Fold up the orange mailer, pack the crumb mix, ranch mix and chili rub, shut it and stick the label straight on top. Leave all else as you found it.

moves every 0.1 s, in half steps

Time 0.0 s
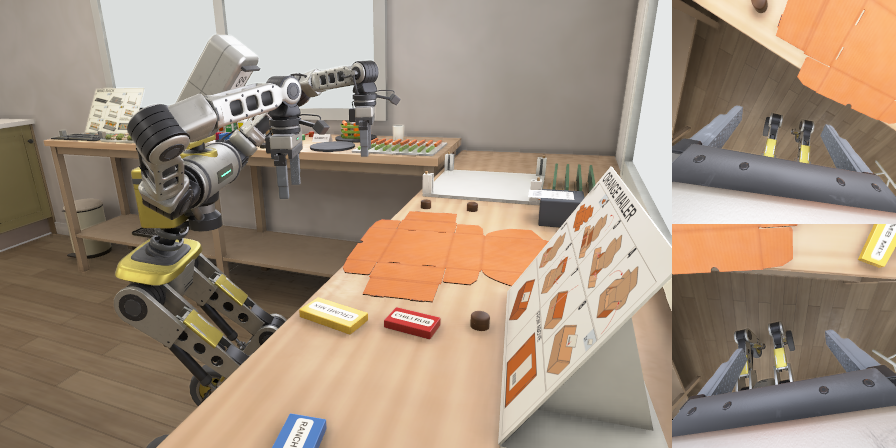C519 R470570516500600500486500401110e419528467 L518565597500600500487500401110e467523646

hold
R500494500 L500494500
R500480500e500482500 L500480500e500482500
R500464500e500464500 L500464500e500464500
R500454500e500456500 L500454500e500456500
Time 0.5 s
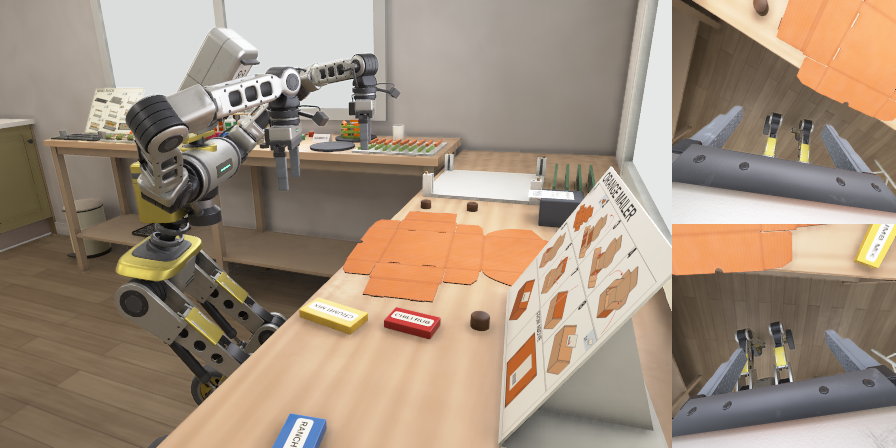C519 R470565516500600500486500401110e419524467 L518560597500600500487500401110e467519646

R500450500e499456502 L500450500e499456497
R500454500e499458502 L500454500e499458497
R500462500e500460500 L500462500e500460500
R500474500e501464496 L500474500e502462505
Re501480496
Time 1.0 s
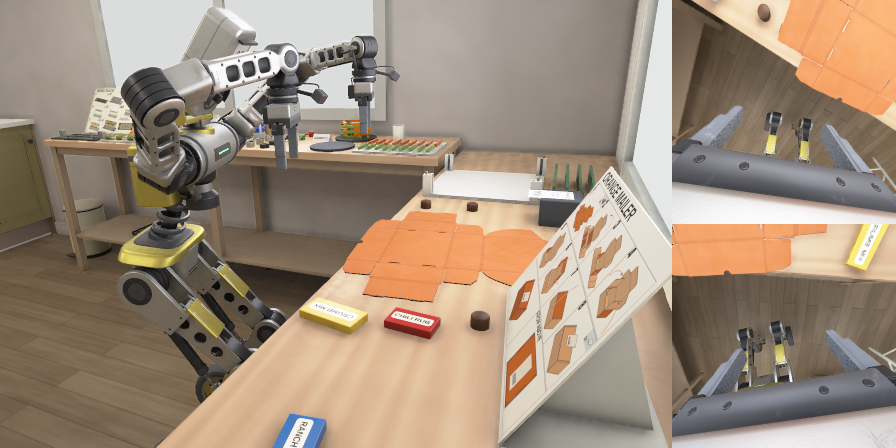C519 R470553516500600500487500401110e419512467 L518549596500600500487500401110e467507646

hold
hold
hold
hold
B499500498
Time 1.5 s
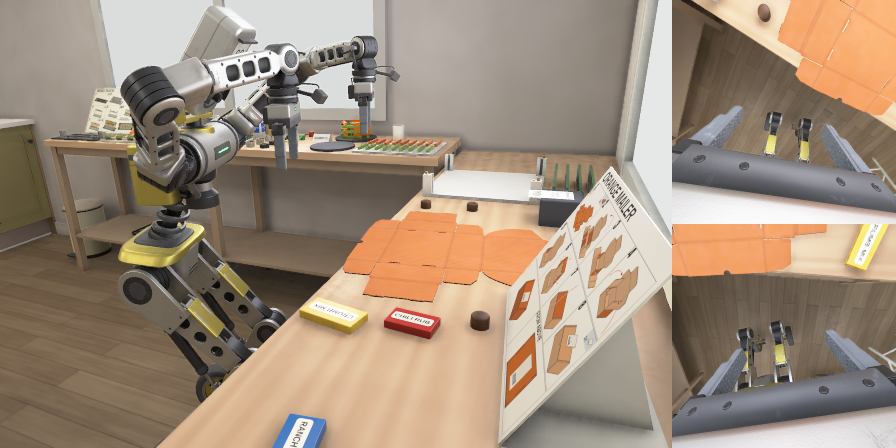C519 R470554516500600500486500401110e419512467 L518549597500600500487500401110e467507647

B492500487
B482500470
L497496497 B473501456
R494498498 B470502451
B473501456
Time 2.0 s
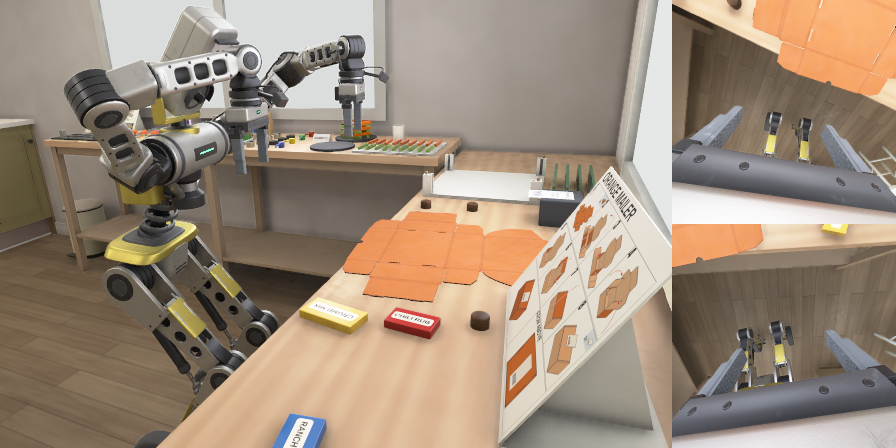C519 R448554508500600500473500404110e395512466 L507549581500600500473500404110e465507639

B482500470
L502502501 B494500486
R506502502 L503502503 B507500489
B518500478
L501502496 B527500462
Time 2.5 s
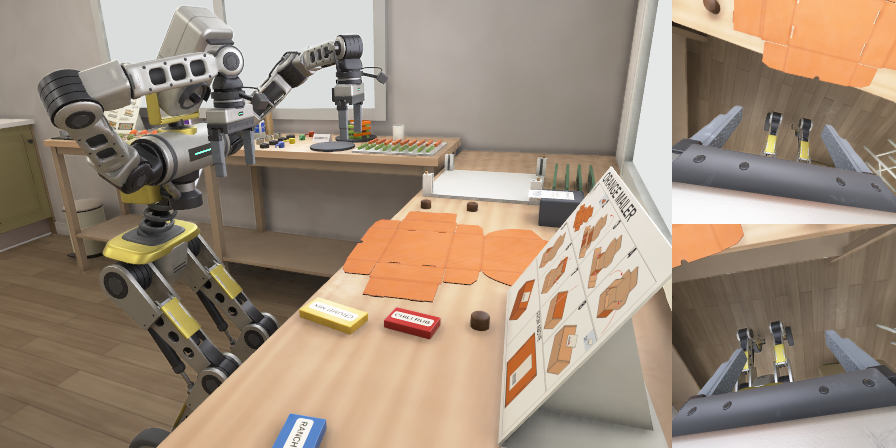C519 R444554502500600500465500406110e383512466 L508549571500600500465500406110e468507632

R500500496 B535499449
B541498439
B544497432
L501500498 B546496429
R498500499 B546497430
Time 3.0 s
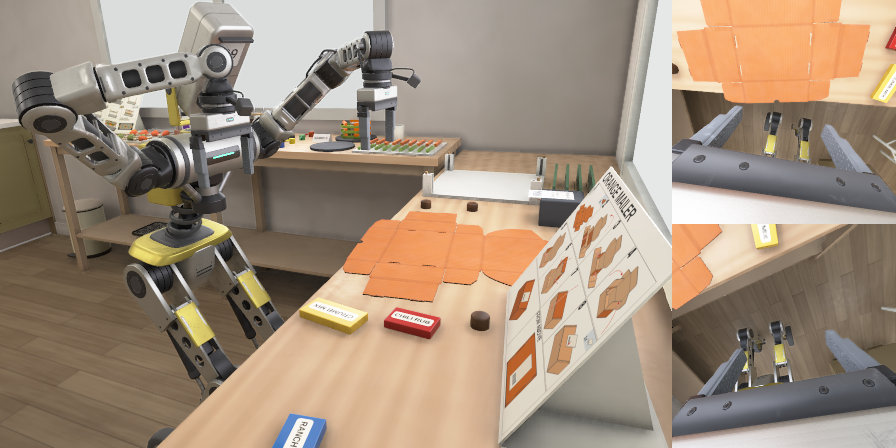C519 R443554479500600500443500418110e376512459 L523549529500600500443500418110e497507600

B543497434
B538498442
B532498452
B524499464
B514500478
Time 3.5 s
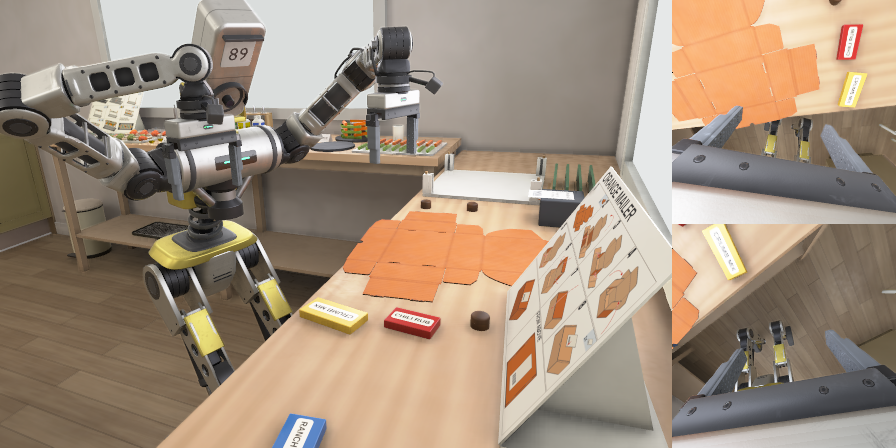C519 R439554461500600500429500430110e368512454 L526549495500600500429500430110e516507567

R501498503 L499498504 B504500494
L500498504 B500500508
B501500521
B503500533
R504502500 L502502501 B504500545
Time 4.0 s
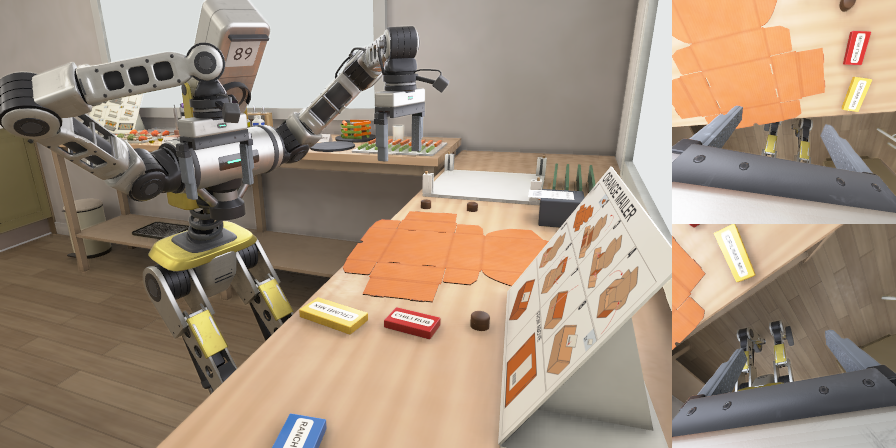C519 R446554462500600500434500425110e375512451 L531549503500600500434500425110e517507571

L500500504 B504500555
B505500563
B506501569
B506501573
B506500575
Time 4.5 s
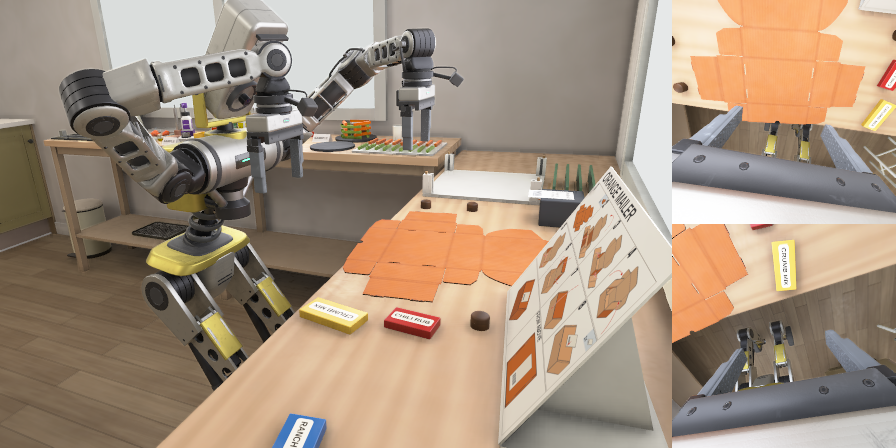C519 R470554470500600500453500412110e405512442 L543549529500600500453500412110e513507594

B506500575
B506500572
B505501568
B504501561
B504500553
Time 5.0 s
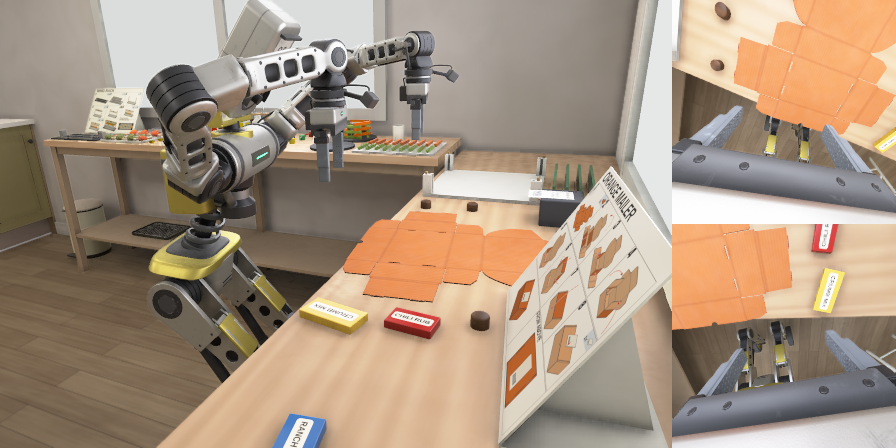C519 R496554487500600500480500402110e439512441 L549549564500600500480500402110e503507616

B504500543
B503500531
L501500498 B501500519
hold
R497500497
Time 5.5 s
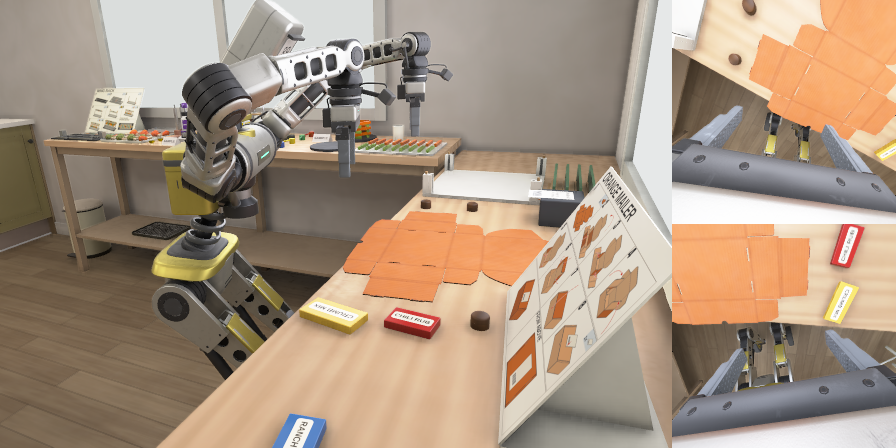C519 R502554493500600500488500401110e452512443 L549549574500600500488500401110e498507624

hold
L500500500
hold
hold
R500500500500546500460 L500500500500454500460
R500500500500592500460 L500500500500408500460
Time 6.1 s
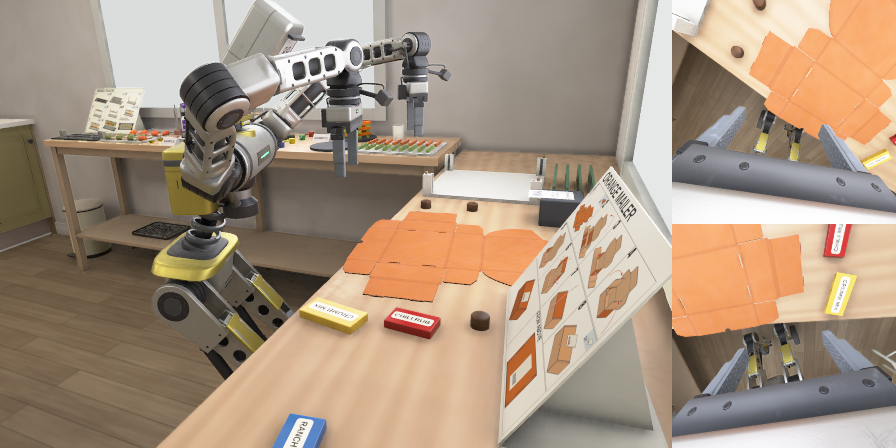C519 R502554493500600500474500403102e451512443 L549549574500600500501500400102e498506623

R500500500500606500460 L500500500500394500460e485482488
R500500500500606500460e496492505 L499506502500398500460
R500500500500608500460e503502499 L491540514500424500460e493498523
R505504498500604500468e508506497 L484580526500454500460e505520555
R533524493500572500500 L481598533500470500500e511536566
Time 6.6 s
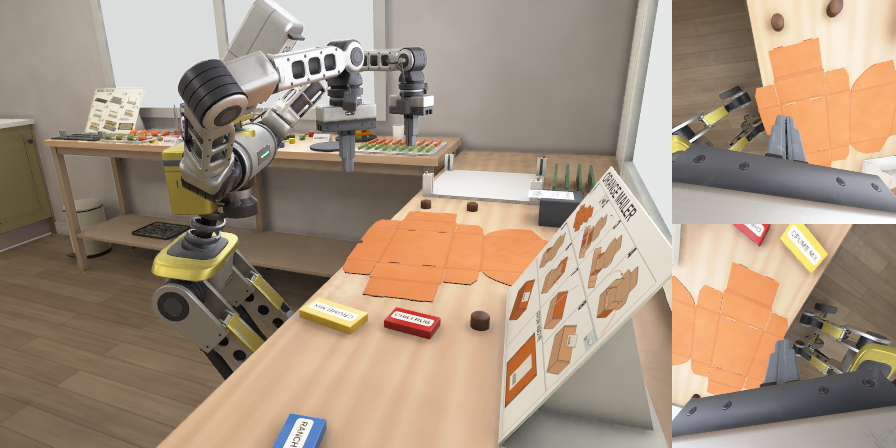C519 R503554492500600500403500476000e451510444 L547561578500600500573500432000e496505627

R562544483500538500500e537516504 L480596531500472500500e509538559
R575554477500522500500 L481596527500472500500e510542553
R575556477500520500500 L483598528500472500500
R574554479500520500500 L484600526500470500500e512542537
R577554478499518497500 L486598520500470500500e515546529
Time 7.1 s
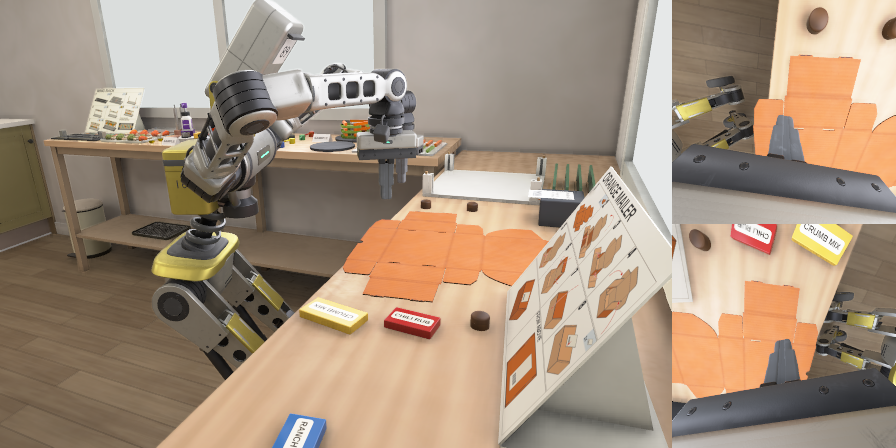C519 R523569486499600500400499498000e462515446 L542588585500600500589500454000e499516641

R577554478499518497500 L490594515500474500500e517550524
R574556479500520500500 L493584512500476500500e516550519
R572560478500520500500e552538516 L495556507500484500500
R567566481501520498500e549546512 L499526502500492500500
R556572483499520497500 L500508500
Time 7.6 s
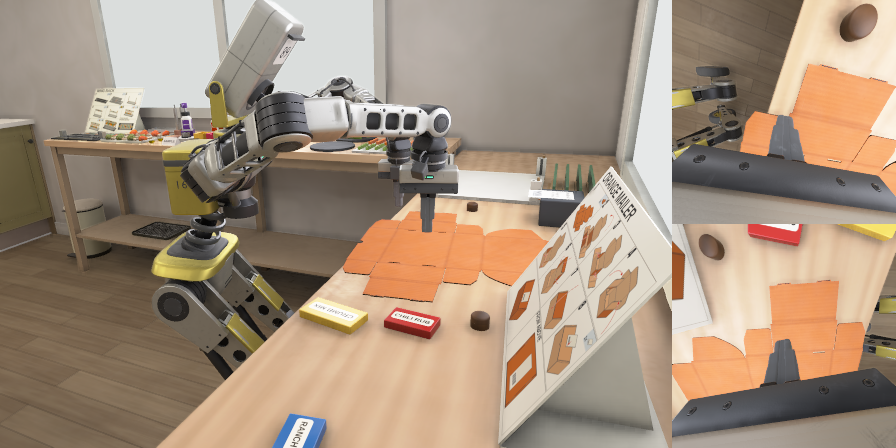C519 R543586481499600500402499518000e476523451 L540604587500600500595500469000e502526644

R548578486499518497500
R542578490501518498500 L499500502
R534570489500516500500
R522546493500510500500
R511522498501506498500
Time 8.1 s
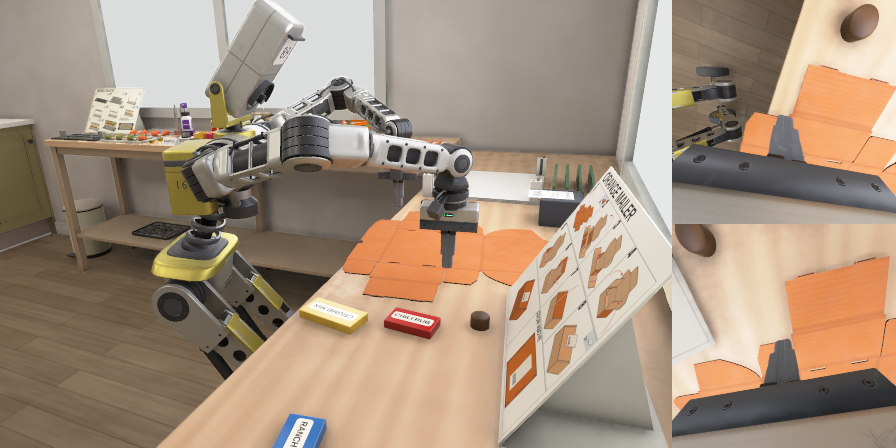C519 R551603478499600500405499530000e485533455 L540604588500600500595500469000e502526644

R504506500
hold
R500500500
hold
R498504499 L500504500
R497530501 L499530502
R497556503e507532494 L499556504e514540508
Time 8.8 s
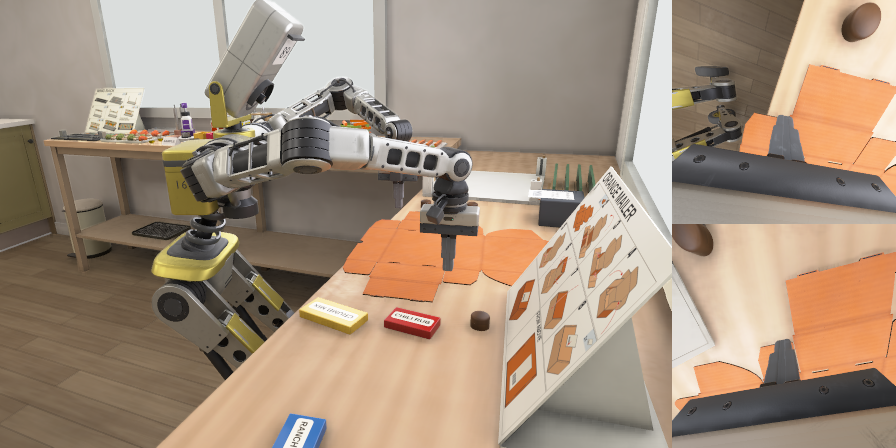C519 R552606478500600500405500532000e485534455 L540606588500600500595500469000e503527644

R499554504e507534494 L499554502e514542509
R501536503 L497536501e507524503
R504516506500496500500 L486516503498496499500e498506506
R510506512500490500500 L472506506500490500500
R521506523500482500500 L453506510499484502500
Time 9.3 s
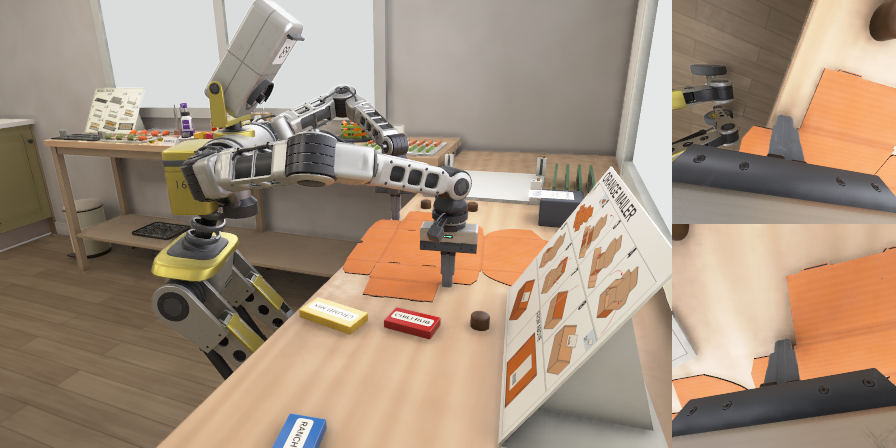C519 R552614479500600500404500529000e487540455 L538614589501600500596499472000e504533647

R526506532500476500500 L438506511499478502500e480502531
R528506539501474498500 L432506510501476503500e480512535
R528506539503476499500 L433504508501476503500
R523506535503480499500 L451500505500480500500
R518506531503484499500 L466500504499486502500
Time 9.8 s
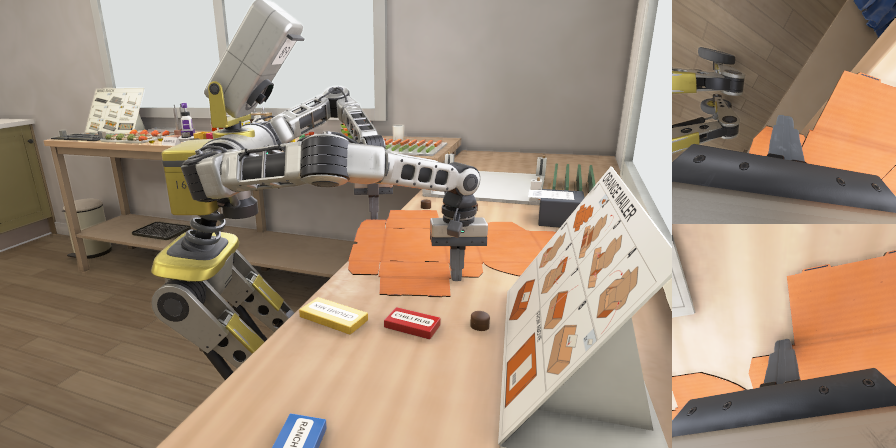C519 R559614486500600499400500509000e493542463 L522615591501600500600499492000e499534654

R509506521 L482500502
hold
L501500498500500500500
hold
hold
R500494504497500501500 L503488499
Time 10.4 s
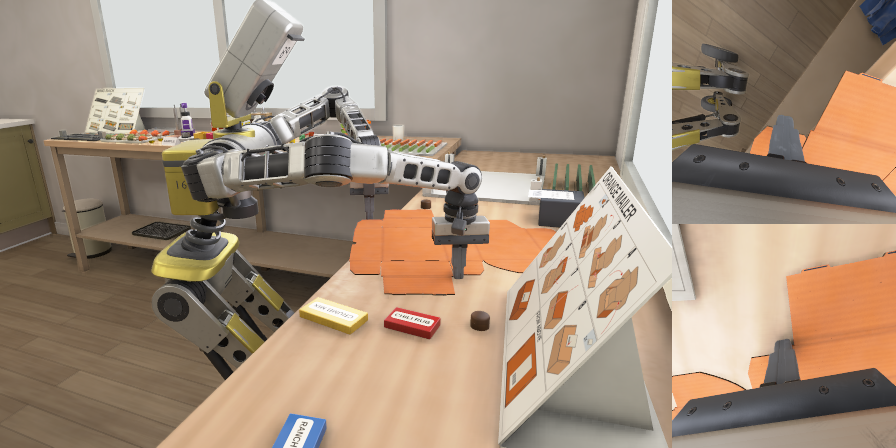C519 R560614488500600499400500505000e494543464 L519615591500600500600500495000e498534655

R502484501491502501500 L506476496
R508484495485504501500 L528466483
R517492489482506502500 L551462466498500499540
R520500486480506503500 L573476455497502501540
R518500487480506501500 L582492448497504501540
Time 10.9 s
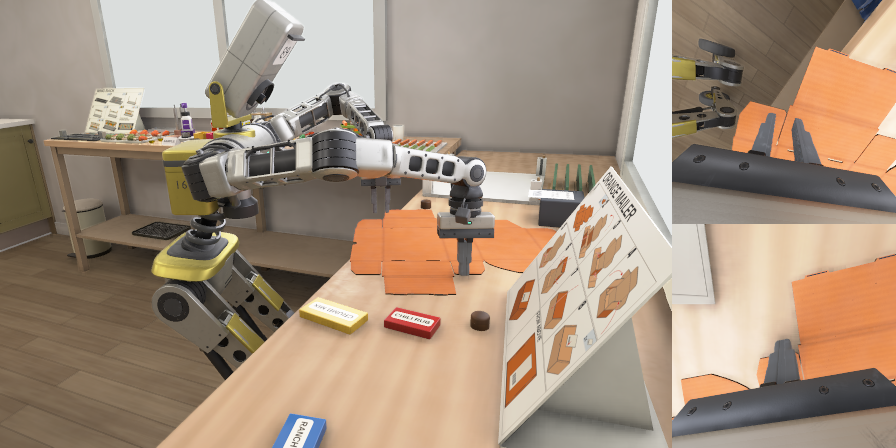C519 R562612486499599487400500509000e497542472 L527607586500600499600500495024e502531649

R512500492487504499500 L587498446496504500521e541506432
L587498446
R500500500 L587498446496502499500
L588498444494502498500
L587498446494504500500
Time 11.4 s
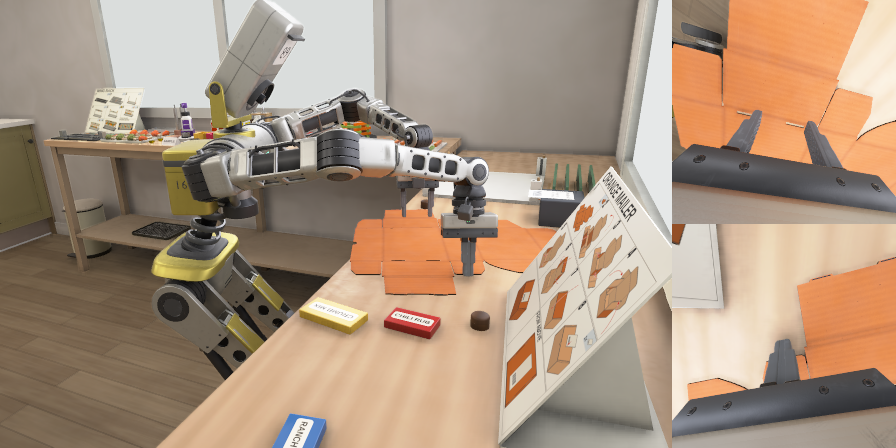C519 R564612485498598480401500511000e498542475 L553606569499600495600500492060e512536629

L586502447
L573524455496502499500
R500502500 L553546467496502499500
R500512504 L530548484496502499500
R502520507 L513536494
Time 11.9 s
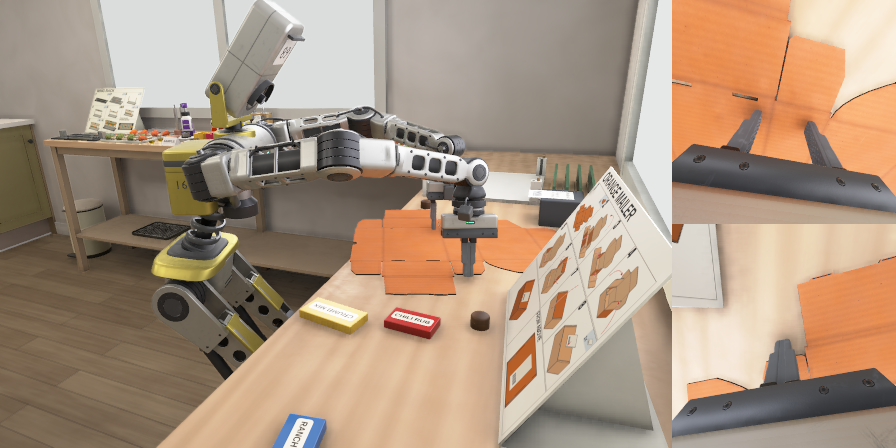C519 R564613485498598480401500511000e499543475 L570613559498600491599501489060e517547610

R502514516 L504522501
R504508523
R504506523
R502500516
R501490513502498501500 L500522500
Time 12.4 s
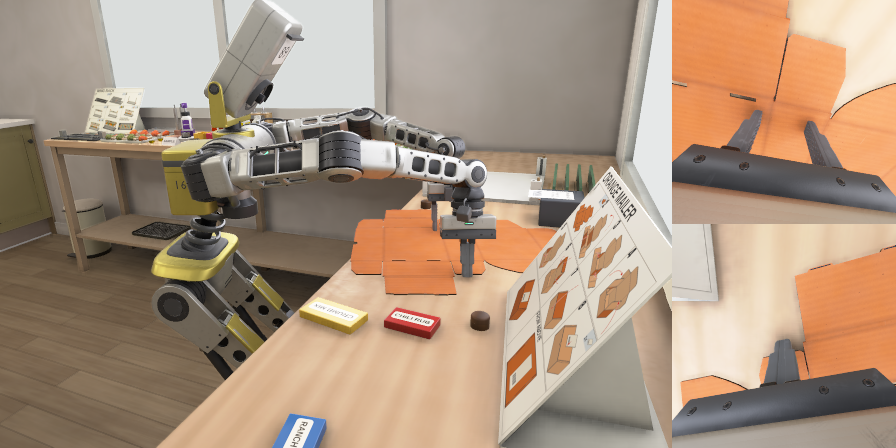C519 R564614487498598479401501511000e499544477 L570613559499600491599500489060e517547610

R502476516504498501500
R503464520518498498500
R505458527533498498500
R505460536540500496500
R506468547542500497500
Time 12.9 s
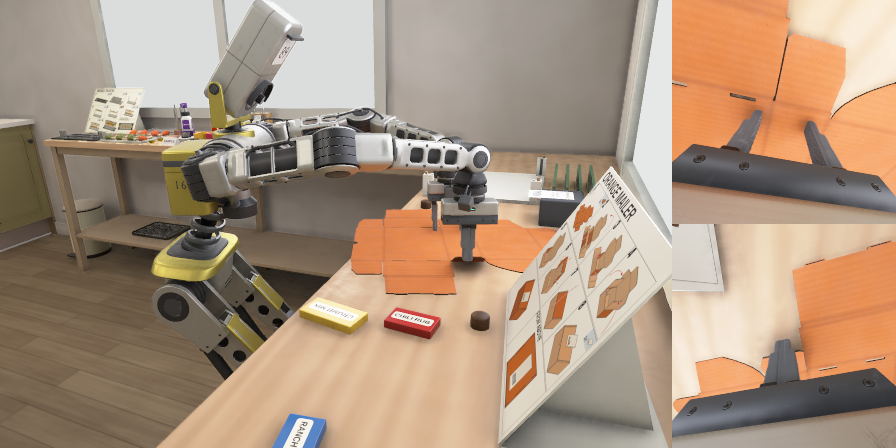C519 R565605490499600493401500511000e497540472 L570613559499600492599500489060e517547610

R507480560542498497500
R508492567542498497500
R509508572542500497500e499518491
R509520572540500496500e501528492
R508530567538500495500e502540490
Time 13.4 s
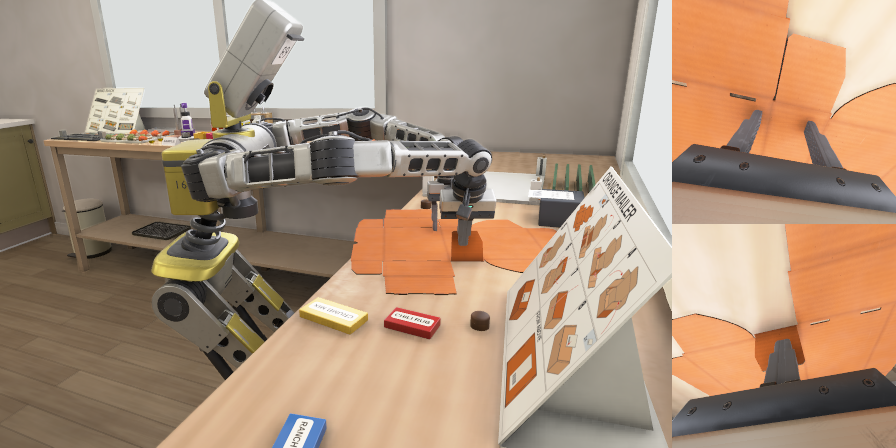C519 R567603509504594534401500511000e496545469 L570613559499600491599500489060e517547610

R509536561540500496500
R509536549540500496500
R511532534536500496500 L498518499500500500500
R509528516520500497500 L499500502506500500500
R505526504 L501482509513500499500
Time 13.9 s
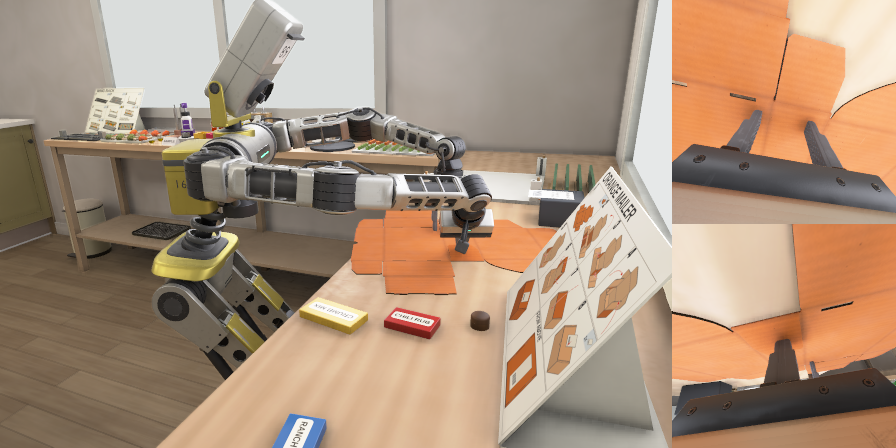C519 R569611520507579561401500511000e496557467 L570613559499600494599501489060e517546609

R502522501500500500500 L505474536516500498500
L512480564519500496460
L517498584520500499460
L520504589522500500460
L516508592522500498472
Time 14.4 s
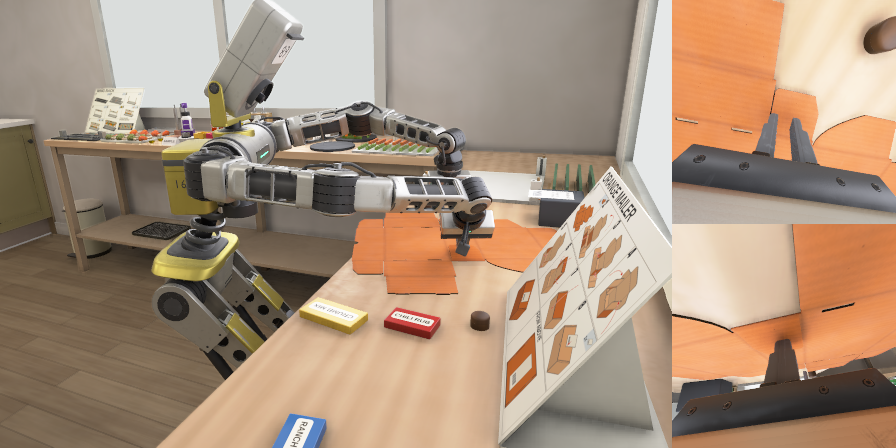C519 R569611520507578562401501511000e496558467 L573609574501600509599500489018e516543613

L515510583520500497500e495490524
L509522549
L506532507
L502526484502500501500
L499508476
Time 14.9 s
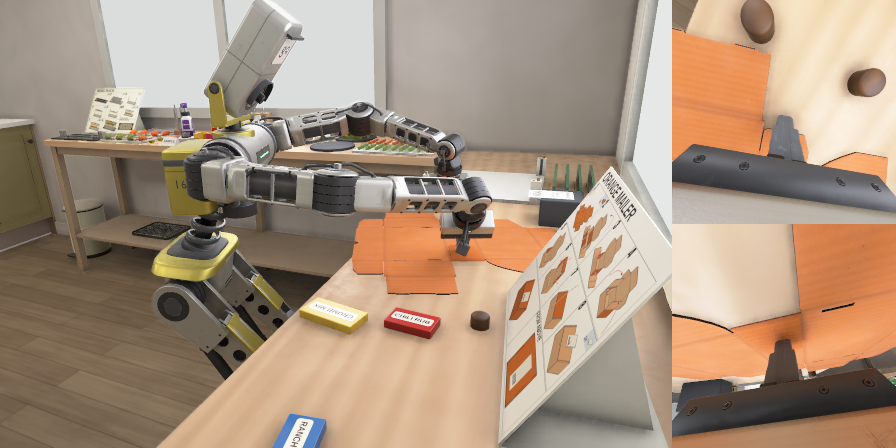C519 R569611520507578562401501511000e496558467 L575614587503598521599500490000e516544615

L499506476
L499502480
L499490480
L499476480493502502500
L499464476480502503500
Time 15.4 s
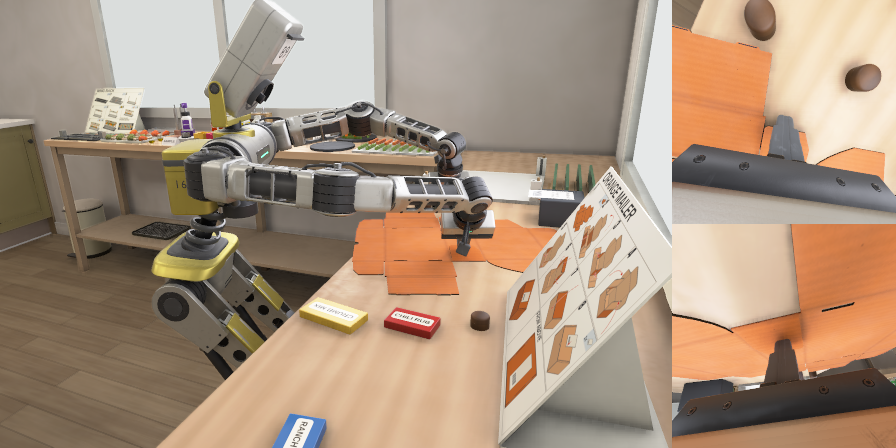C519 R569611519508578562401501511000e496558467 L575611585502598522599500490000e516543614

L497458469466502504500
L497460458460500504500
L495468451457502505500
L494482438455502504500
L492494431457500505500
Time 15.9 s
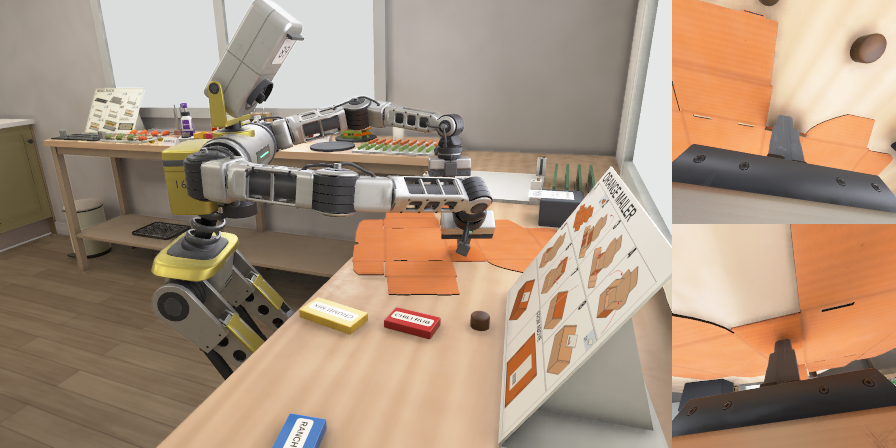C519 R569611519508578562401501511000e496558467 L574601576499599488599499489000e515541622

L492508426459500506500
L494518427459500506500
L494530431460500504500
L496538437460500504500
L500536451462502505500
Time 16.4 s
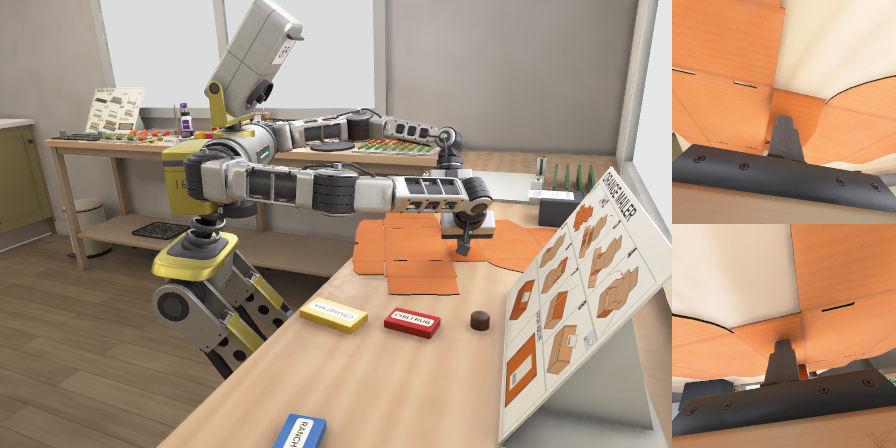C519 R569611519508578562401501511000e496558467 L572607557495588453599500490000e516551624

L505532465464500504500
L506526483478500502500
L504520495
L503514497
hold
hold
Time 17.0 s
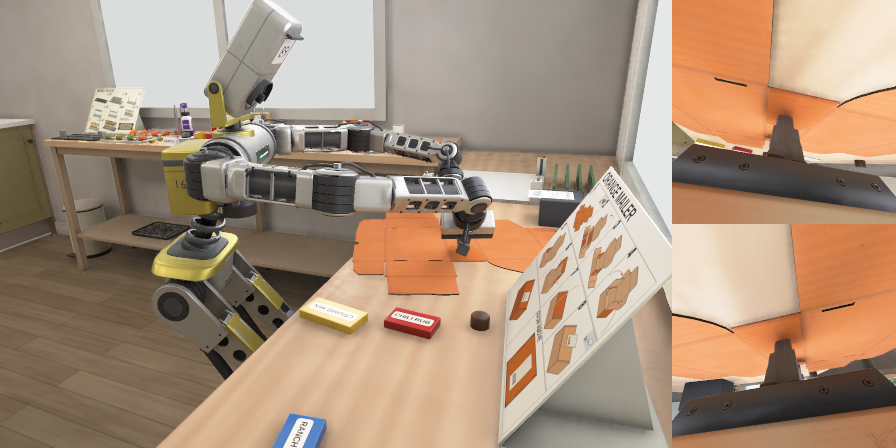C519 R569611519508578562401501511000e496558467 L572611553493578438599500489000e516559625

R498498493494498504500
R498474478490496505500
R499458459484498502500
R497460445478500502500 L499514502
R497474441478500502500
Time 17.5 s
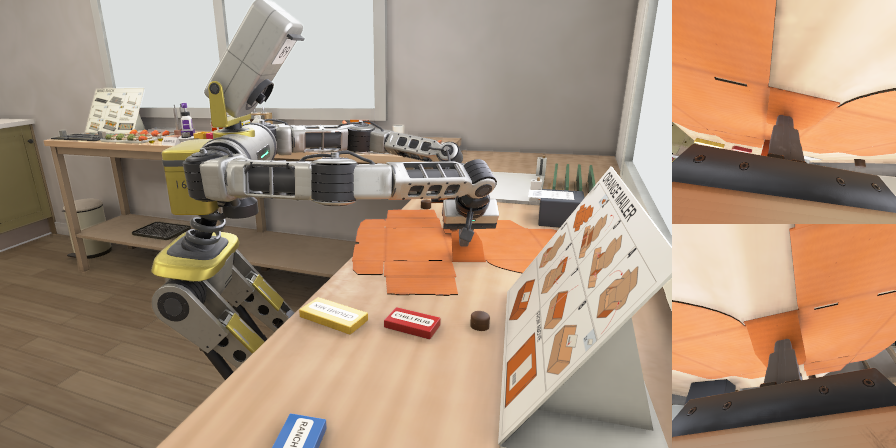C519 R569605513506584555400500510000e496552466 L573611552493578438599500489000e516559625

R491484445478500502500
R462492464480500503500
R429498490482500502500e458456441
R417504515484502498500e454460442 L502502511506498500500
R420510540486502492500e462464460 L505482527509498499500
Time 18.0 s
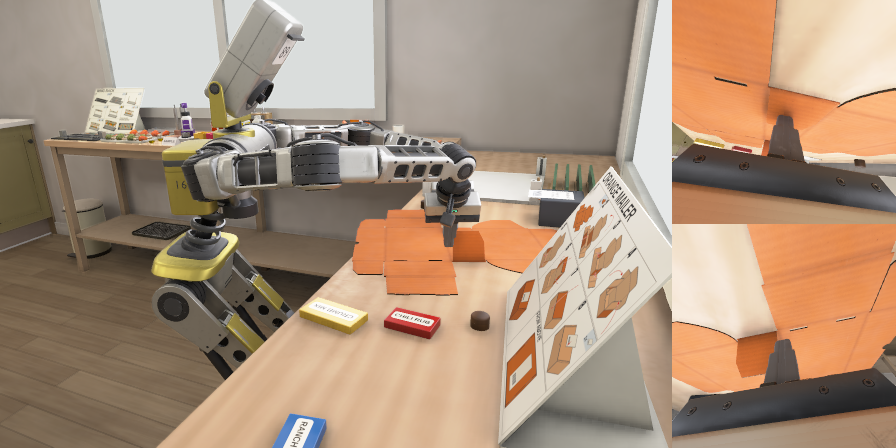C519 R556602505506593536401502511000e488542455 L573611553493579439599500489000e516559625

R422512558485502488500 L506464545513498499500e498462516
R421512562484502485500 L505458553520500499500e495452513
R421512560484502485500 L506468558524500499500
R423514561485502488500 L505480560524500499500
R423512561485504488500 L479488550522500498500
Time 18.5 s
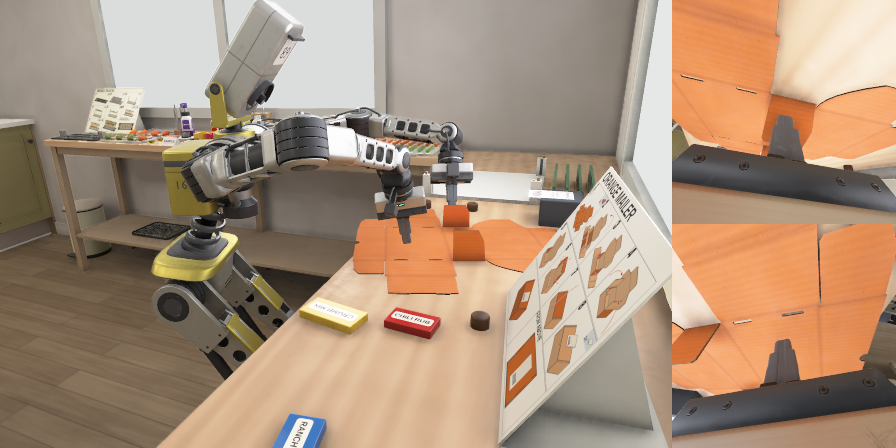C519 R535605521519596522402517511000e483531454 L574602567495588453600500490000e515549629

R425512557486504486500 L437496531520500497500
R425512557486504486500 L419504499
R424512559485504488500 L430514460500500500500
R425512557483504487500 L449518431495500502500
R425512557484504485500 L467516419493500502500
